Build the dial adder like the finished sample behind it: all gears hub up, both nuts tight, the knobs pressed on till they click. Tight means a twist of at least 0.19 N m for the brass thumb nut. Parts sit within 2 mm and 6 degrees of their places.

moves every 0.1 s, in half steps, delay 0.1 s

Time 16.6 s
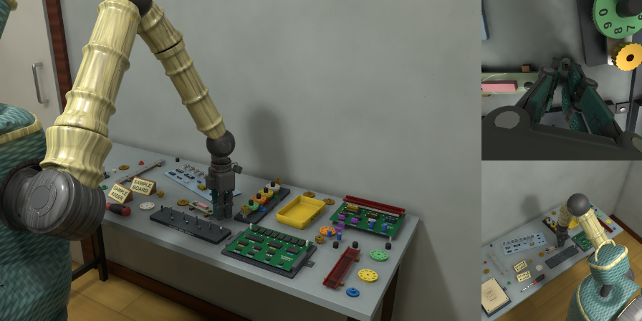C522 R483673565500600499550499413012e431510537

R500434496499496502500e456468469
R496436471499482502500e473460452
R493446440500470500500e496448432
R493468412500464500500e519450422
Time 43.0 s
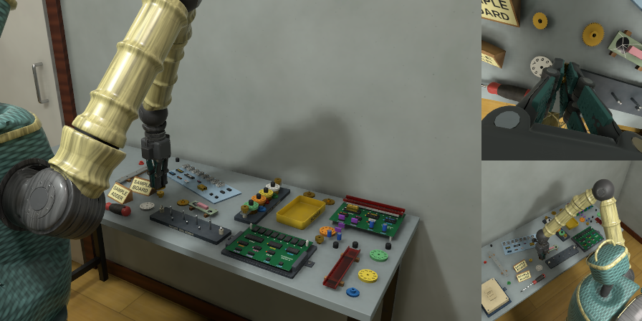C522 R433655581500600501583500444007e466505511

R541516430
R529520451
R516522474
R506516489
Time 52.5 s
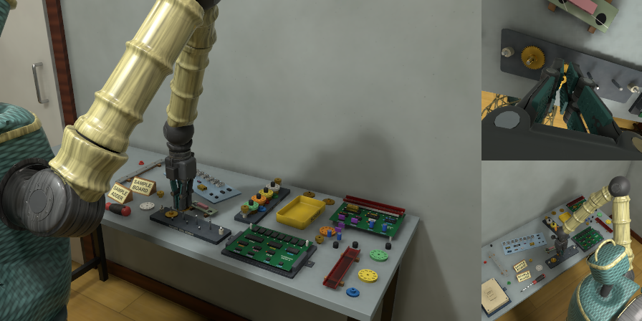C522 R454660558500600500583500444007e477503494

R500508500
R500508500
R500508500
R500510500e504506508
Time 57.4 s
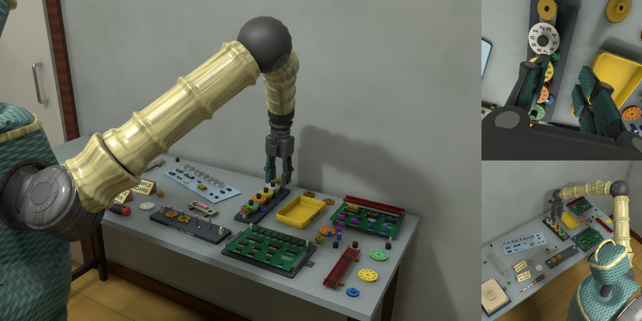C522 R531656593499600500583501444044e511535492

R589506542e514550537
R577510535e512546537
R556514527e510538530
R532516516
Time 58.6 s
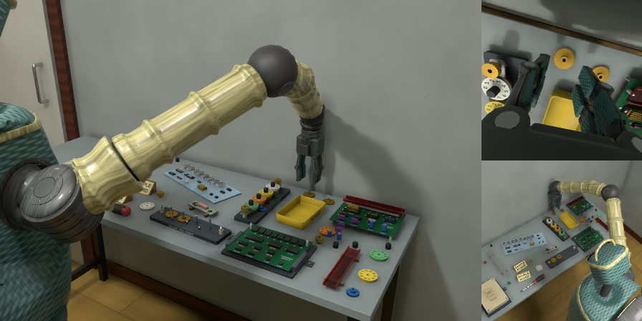C522 R556660604500600500583500444044e516550503

R505538508
R507546511
R507542511
R502534505
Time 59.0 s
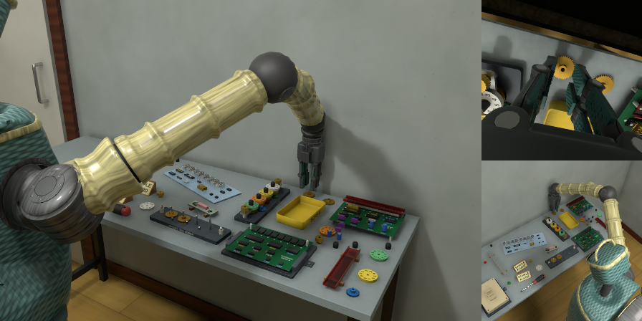C522 R557668606500600500583500444025e516554506

R499526502
R498518499
R498510499
R500502500
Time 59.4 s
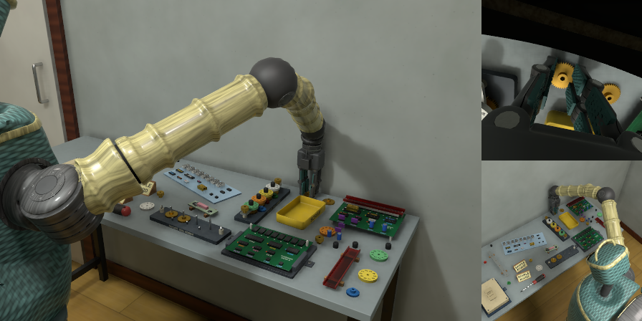C522 R557674607500600500583500444025e517558509

hold
hold
R501502498500500500475
R499498497
R499484497e501494492
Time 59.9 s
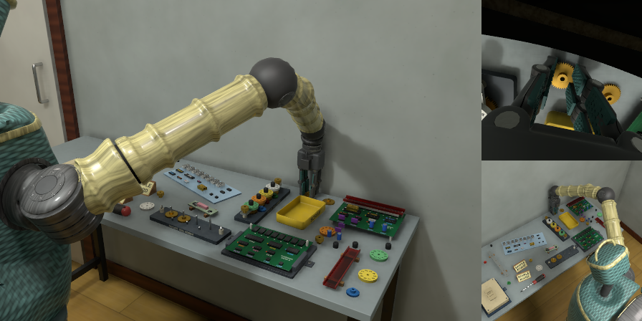C522 R557674607500600500583500444024e517558509

R500462500e500488489
R497442501e497478486
R493432497e494466483
R473434481e492452469
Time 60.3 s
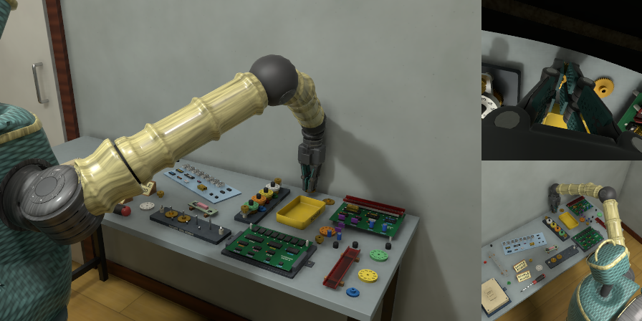C522 R557667606500600500583500444007e517555506

R449446464e492442454
R428466447e491440445
R417482437e490442441
R412494433e488446442
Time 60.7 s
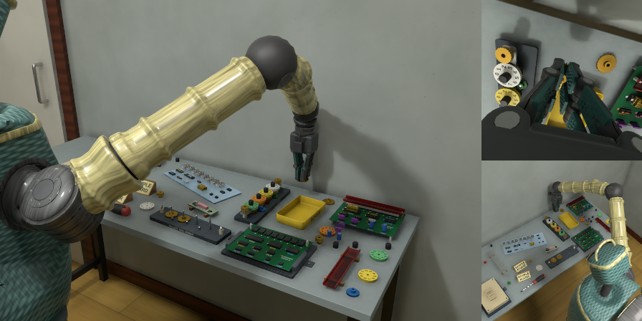C522 R548656599501600501583500444007e515543496

R410498432e486452448
R408500431e484454451
R409500434e483456455
R410500432e481458459
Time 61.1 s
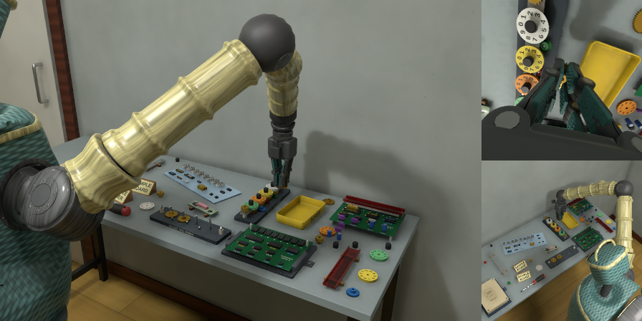C522 R529655584501600501583500444007e511531484

R410500432e479460460
R409498434e475460463
R410500432e472460466
R410500432e471462470
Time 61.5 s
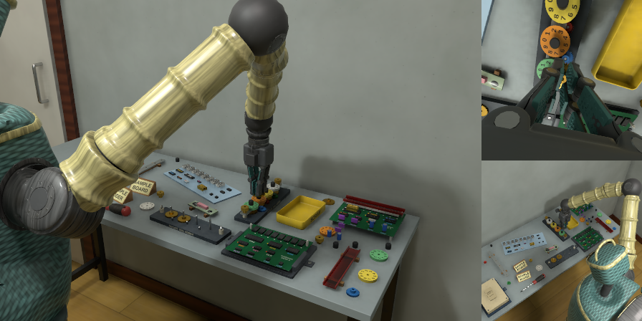C522 R509655569501600501583500444007e506522475

R410500432
R411500435
R411502435e467466481
R421510443e474474490
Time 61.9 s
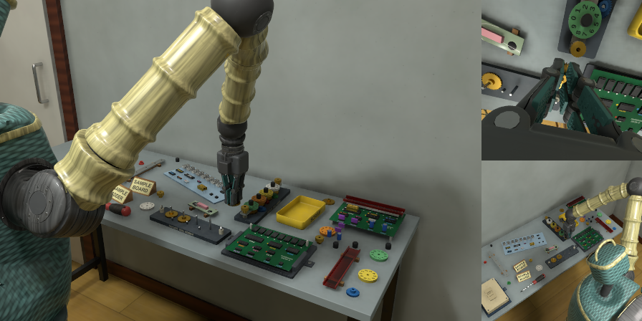C522 R490655554501600501583500444007e498512470

R437520451e474480505
R458524469e484490515
R478522485499498502500e495500519
R493512495
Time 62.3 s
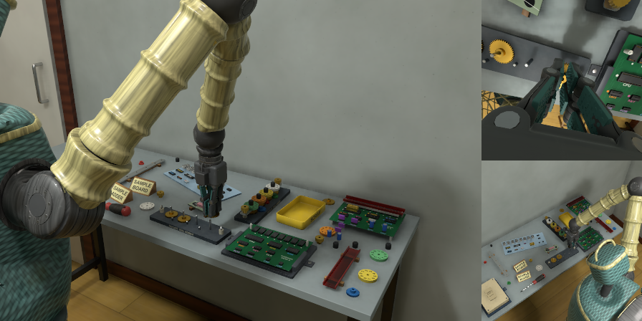C522 R476659544501600500583499444007e492507470

R498504499
hold
hold
hold
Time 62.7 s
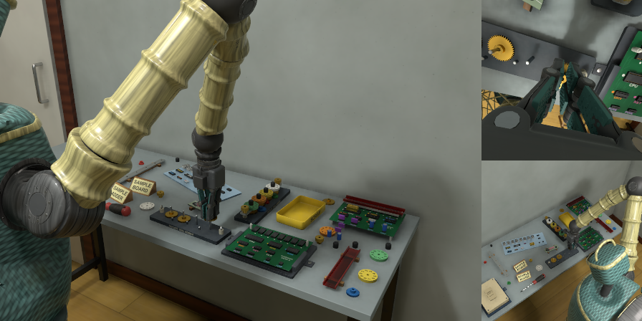C522 R475661543500600500583500445007e492507472

hold
R500500500
hold
R499502502
R500506500
R500510500
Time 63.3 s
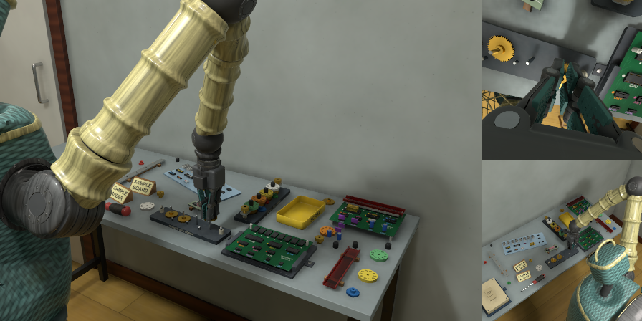C522 R475661543500600500583500445007e492507472

R500510500
R500508500
R500510500
R500510500
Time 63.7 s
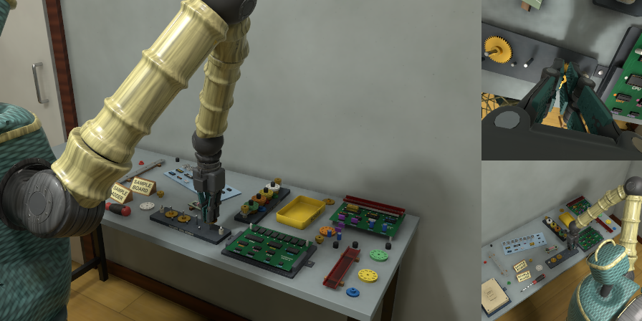C522 R475663543500600500583500445007e492508474

R500510500
R500508500
R500510500
R500510500
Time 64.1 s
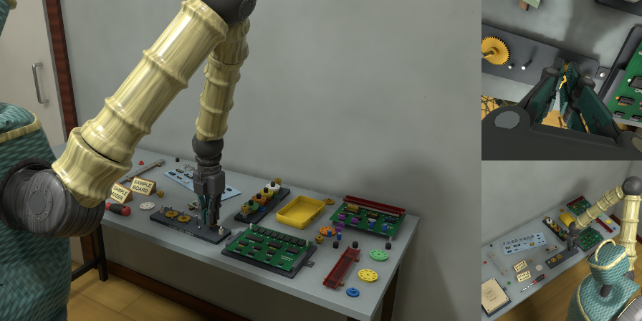C522 R475665543500600500583500445007e492508477

R500510500
R500508500
R500508500
R500510500
